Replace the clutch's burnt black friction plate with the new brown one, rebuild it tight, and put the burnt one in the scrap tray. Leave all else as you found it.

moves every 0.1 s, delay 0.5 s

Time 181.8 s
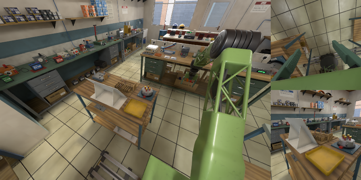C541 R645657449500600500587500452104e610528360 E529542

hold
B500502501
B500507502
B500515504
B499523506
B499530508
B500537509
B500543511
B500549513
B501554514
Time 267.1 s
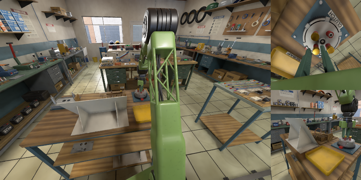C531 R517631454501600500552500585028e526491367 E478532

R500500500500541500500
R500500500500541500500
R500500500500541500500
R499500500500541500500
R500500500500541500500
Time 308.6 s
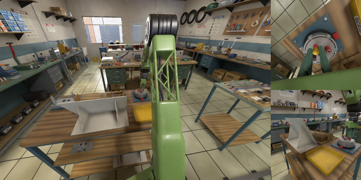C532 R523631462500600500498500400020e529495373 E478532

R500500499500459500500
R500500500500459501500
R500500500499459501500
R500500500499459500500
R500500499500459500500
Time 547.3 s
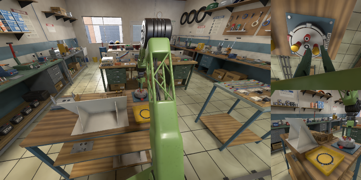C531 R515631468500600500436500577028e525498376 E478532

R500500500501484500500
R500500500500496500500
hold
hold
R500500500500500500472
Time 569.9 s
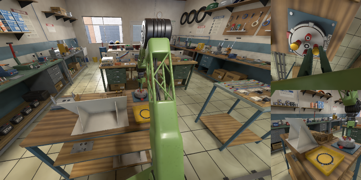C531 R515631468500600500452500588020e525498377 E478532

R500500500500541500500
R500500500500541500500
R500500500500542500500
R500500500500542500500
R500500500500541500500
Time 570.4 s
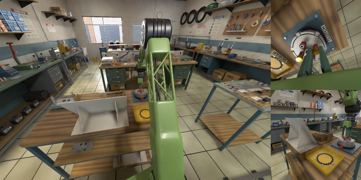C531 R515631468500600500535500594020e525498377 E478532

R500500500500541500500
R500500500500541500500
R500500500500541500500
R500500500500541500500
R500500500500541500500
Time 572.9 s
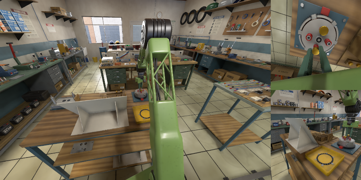C531 R515631468500600500415500448020e525498377 E478532

R500500500500500500508
hold
hold
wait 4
R500500500500497500500
R500500500500483500500
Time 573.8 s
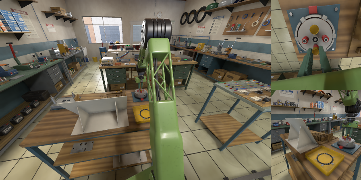C531 R515631468500600500405500467020e525498377 E478532

R500500500500468500500
R500500500500460500500
R500500500500459500500
R500500500500459500500
R500500500500459500500
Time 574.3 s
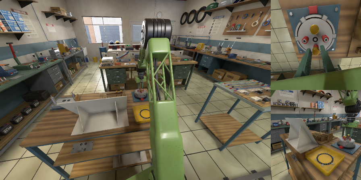C531 R515631468500600500407500463028e525498377 E478532

R500500500500459500500
R500500500500459500500
R500500500500459500500
R500500500500460500500
R500500500500460500500
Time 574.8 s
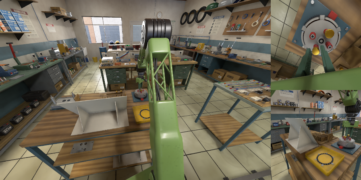C531 R515631468500600500457500410028e525498377 E478532

R500500500500459500500
R500500500500459500500
R500500500500459500500
R500500500500459500500
R500500500500461500500
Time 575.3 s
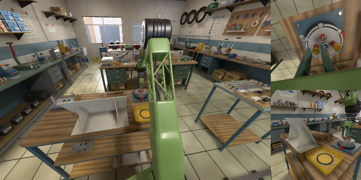C531 R515631468500600500532500405028e525498377 E478532

R500500500500475500500
R500500500500491500500
hold
hold
R500500500500500500472
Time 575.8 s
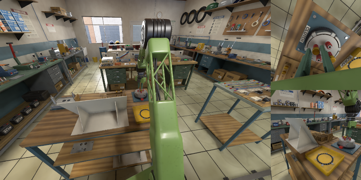C531 R515631468500600500589500454028e525498377 E478532

hold
hold
hold
R500499500500508500500
R500499500500524500500
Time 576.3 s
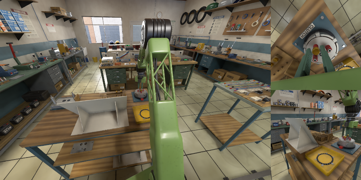C531 R515631468500600500595500468027e525498377 E478532

R500500500500536500500
R500500500500540500500
R500499500500541500500
R500499500500541500500
R500500500500541500500
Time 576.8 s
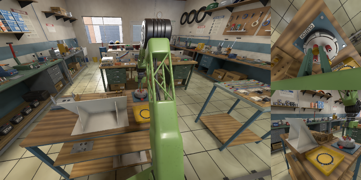C532 R515631468500600500591500459020e525498377 E478532

R500500500500541500500
R500499500500541500500
R500499500500541500500
R500499500500541500500
R500500500500541500500
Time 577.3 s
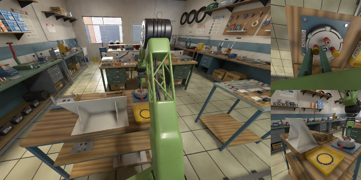C532 R515632468500600500539500408020e525498377 E478532

R500499500500541500500
R499499500500541501500
R500500500500541501500
R500500500500541500500
R500500500500535500500
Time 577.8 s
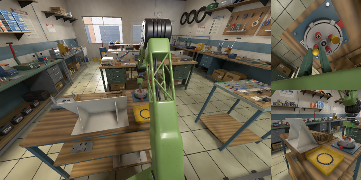C532 R515632468500600500463500407020e525498377 E478532

R500500500500520500500
hold
hold
R500500500500500500510
R500500500500500500508
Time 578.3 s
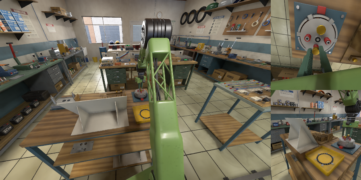C532 R515632468500600501410500457020e525498377 E478532

hold
hold
R500499500
R500492500
R499483500500499500500
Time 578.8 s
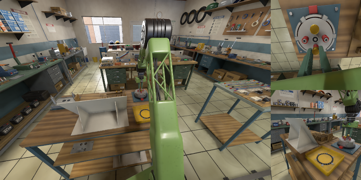C531 R515632468499600501406500467026e525498377 E478532

R494478500500490500500
R487480501500478500500
R479485502500469500500
R472489503500464500500
R468492502500463499500
R468494502500463499500
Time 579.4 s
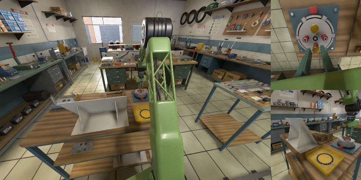C531 R514627469499600501406500465028e525496374 E478532

R468496503500463500500
R468498504500463500500
R467499503500463500500
R467499503500463500500
R468499503499463501500
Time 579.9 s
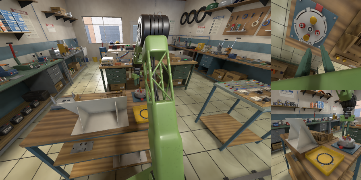C531 R501620469500600501444501417028e517496372 E478532

R468500503499463501500
R468502502500463500500
R467503503501463500500
R468504503500463500500
R469506503500463500500
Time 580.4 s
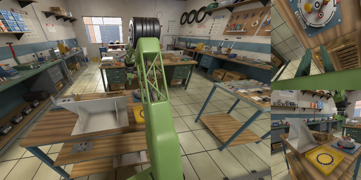C531 R483619471500600500511500401028e509498374 E478532

R469509503500462500500
R470512502500462500500
R472516503500463501500
R474519503500463501500
R478524502500463500500
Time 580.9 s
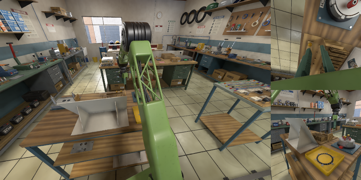C532 R466620472500600500573500431028e499503377 E478532

R482526501500464500500
R488528501500464500500
R492529501500465500500
R496524500500473500500
R498517500500482500500
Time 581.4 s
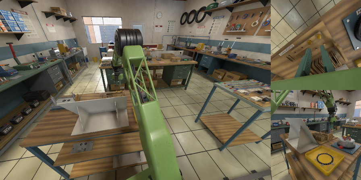C532 R451628474500600500600500495028e490510381 E478532

R499509500501491501500
R500503500501497501500
hold
hold
R500506500
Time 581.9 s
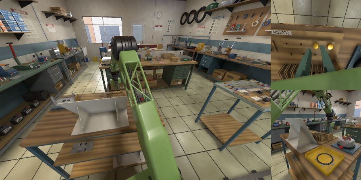C532 R446642474501600500586500552028e485516386 E478532

R500511500
R500513500
R500509499
R500505500
hold
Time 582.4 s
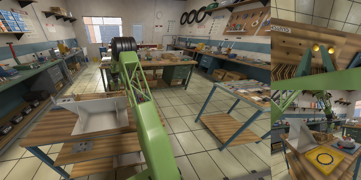C531 R446644474500600501583500556028e485516387 E478532

hold
hold
R500500500500500500472
hold
hold
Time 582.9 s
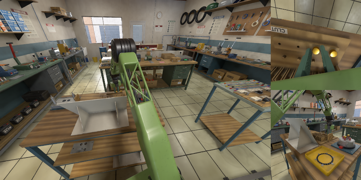C531 R446649474500600500583500556028e484518388 E478532

hold
R500494500500498500500
R501483500500495500500
R502472499500487500500
R504465499500476500500
R508462498500469499500
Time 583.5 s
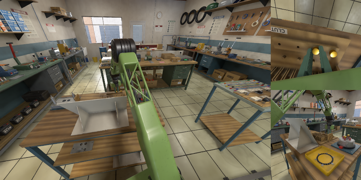C531 R446649474500600500583500556020e484518388 E478532

R513464497500468499500
R517469496499469500500
R522473495499470500500
R527476494500470500500
R531480493500468500500
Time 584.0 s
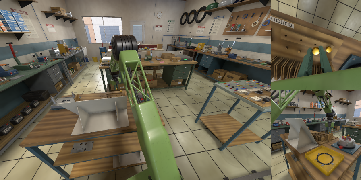C532 R447636474500600501565500576020e488511383 E478532

R535485492500466500500
R539490491500465499500
R541493491500465499500
R541497491500465500500
R540500491500465500500
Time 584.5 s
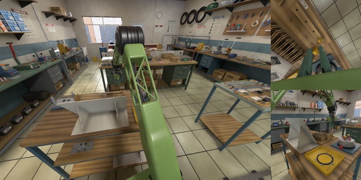C531 R459620471500600500512500599020e497502375 E478532

R540500491500466500500
R540503491499465499500
R541504490500465499500
R540506491500465500500
R536510491500467500500
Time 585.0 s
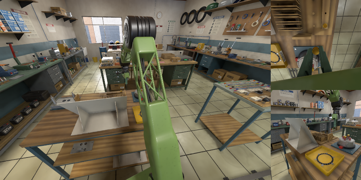C532 R480616466499600500449499586020e509495369 E478532

R530514494500471500500
R520514495500478499500
R510513498500486499500
R503508500500493500500
R501503500500498500500
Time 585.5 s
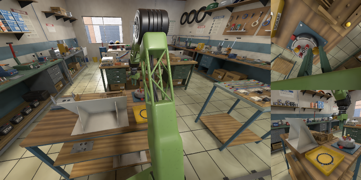C531 R502619462499600500407499537020e520492367 E478532

hold
hold
R499504500
R499508501
R499510501
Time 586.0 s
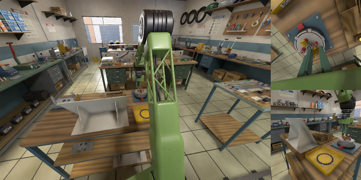C532 R509625460500600500400500508020e522492368 E478532

R500508500
R500507500
R500506500
R500504500
hold
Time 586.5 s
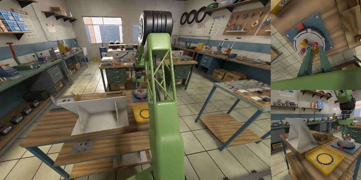C532 R509627460500600500400500508020e522494370 E478532

hold
R500501500500517500500
R500501500500535500500
R500501500500541500500
R500501500500542500500
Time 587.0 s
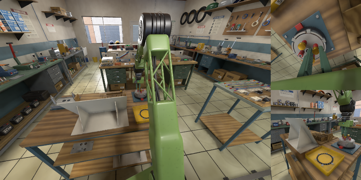C531 R509630460500600500400500508020e522494371 E478532

R500501500500542500500
R500501500500542500500
R500501500500542500500
R500501500500542500500
R500501500500542500500
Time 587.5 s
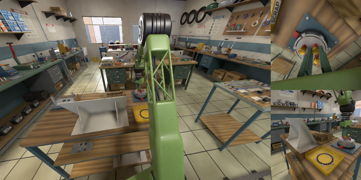C531 R509630460500600500420500560020e522494371 E478532

R500501500500542500500
R500501500500542500500
R500501500500541500500
R500501500500541500500
R500501500500542500500
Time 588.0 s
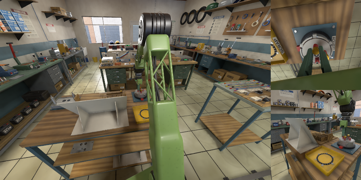C531 R509630460500600500485500599020e522494371 E478532

R500501500500542500500
R500501500500542500500
R500501500500542500500
R500501500500542500500
R500501500500542500500
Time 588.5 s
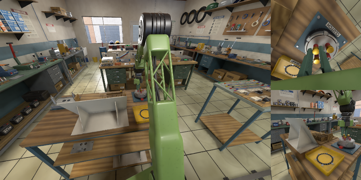C531 R509630460500600500558500581020e522494371 E478532

R500501500500542500500
R500501500500542500500
R500501500500542500500
R500501500500542500500
R500501500500542500500
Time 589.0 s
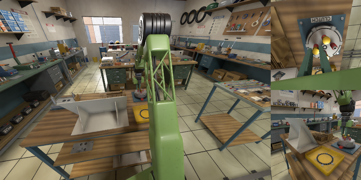C531 R509630460500600500599500517020e522494371 E478532

R500501500500542500500
R500501500500542500500
R500501500500542500500
R500501500500542500500
R500501500500541500500
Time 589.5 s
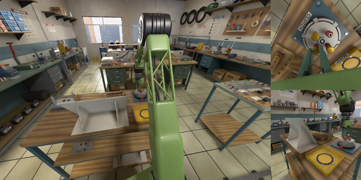C531 R509630460500600500582500443020e522494371 E478532

R500501500500541500500
R500501500500542500500
R500501500500542500500
R500501500500542500500
R500501500500542500500
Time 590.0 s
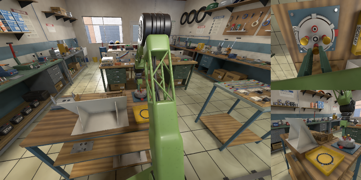C531 R509630460500600500519500402020e522494371 E478532

R500501500500542500500
R500501500500542500500
R500501500500542500500
R500501500500533500500
R500501500500516500500
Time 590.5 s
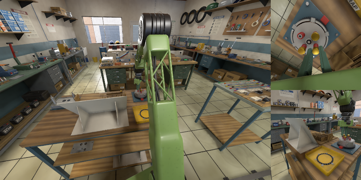C531 R509630460500600500444500417020e522494371 E478532

hold
hold
R500501500500501500510
R500501500500501500508
hold
